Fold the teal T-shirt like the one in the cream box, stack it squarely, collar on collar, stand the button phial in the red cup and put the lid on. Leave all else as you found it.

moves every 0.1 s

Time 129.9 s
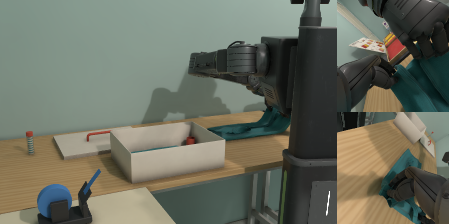C514 R634600637521597509411523461003t513533603i518549605m503548605r489544602l477545592e708523617 L623600663520598509411521461001t514465603i518450605m503452605r490456603l477454592e533542613

R484484492503500493500 L484484492502500493500
R484485492503500493500 L484486492502500493500
R484487492503500494500i499492497r500499500 L485487492503500493500
R485488492502500494500 L485488493503501494500
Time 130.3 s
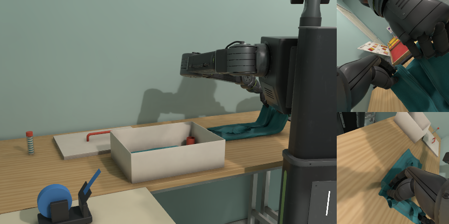C514 R629595634529595512413531462003t513533603i518549605m503548605r489544602l477545592e702518620 L617595661527595512413530461001t514465603i518450605m503452605r490456603l477454592e525542609

R485489492502500495500 L486489493502500495500
R486491493502500495500 L487490493502500495500
R488492494502500496500 L488492493502500496500
R491494495502500497500 L491494495501500497500
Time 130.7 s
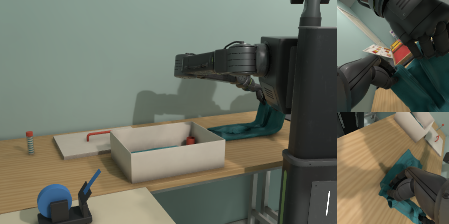C514 R625592632534593514415537462003t513533603i518548605m503548605r489544602l477545592e696514622 L613592659532593515414536462001t514465603i518450605m503452605r490456603l477454592e518543605

hold
L499498498500500499500
hold
hold
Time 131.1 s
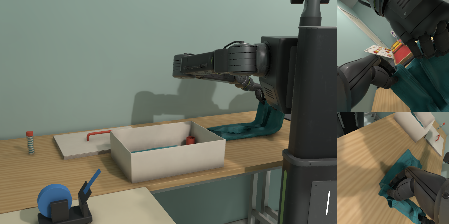C514 R624591632535593515415538463003t513533603i518548605m503548605r489544602l477545592e694513622 L612591659534593515415537462001t514465603i518450605m503452605r490456603l477454592e517543604

hold
hold
hold
L501500498
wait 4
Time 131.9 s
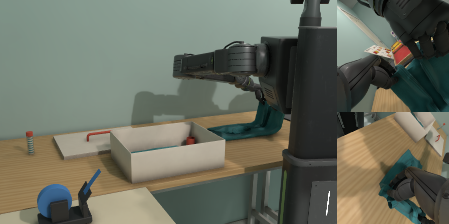C514 R624591632535593515415538463003t513533603i518548605m503548605r489544602l477545592e694513622 L612591658534593515415537462001t514465603i518450605m503452605r490456603l477454592e517543604

R497495498500500499500 L498495497501500499500
R494491496501500497500 L494491496501500498500
R490487495502500496500e485488503 L490487495502500496500
R487486493502500495500e482485503 L487485494502500495500
